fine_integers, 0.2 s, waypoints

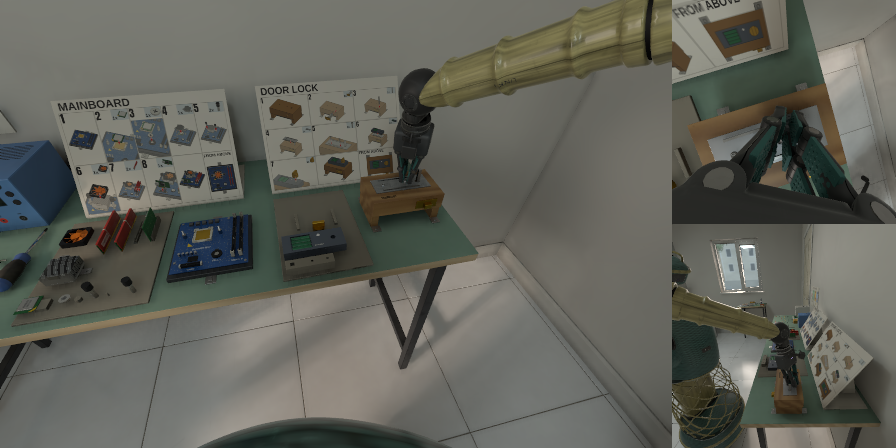R 826 -67 910, 25 -5 -97, -20 -98 0, 8. Camera 133 13 1343, 73 12 -68, 16 -99 0
82567,-6660,90963,30766,-3188,4015,778

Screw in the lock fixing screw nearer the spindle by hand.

82507,-6445,91088,31011,-1602,3992,1396
